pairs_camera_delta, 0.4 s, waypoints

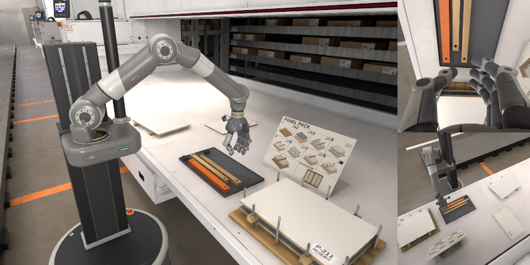R 183 84 1299, 1 92 39, 83 -22 50, 27, tips 0 -26 176, 30 25 178, 0 24 178, -30 24 178. Base. Camera 1342, -1 -92 -39

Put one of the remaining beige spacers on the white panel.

position x=+0 y=+0 z=+0 grip=+1 thumb thumb_x=+0 thumb_y=-1 thumb_z=+1 index index_x=+0 index_y=+0 index_z=+0 middle middle_x=+0 middle_y=+0 middle_z=+1 ring ring_x=+0 ring_y=+0 ring_z=+1 | base forward=-99 left=+0 turn_left=-0.2
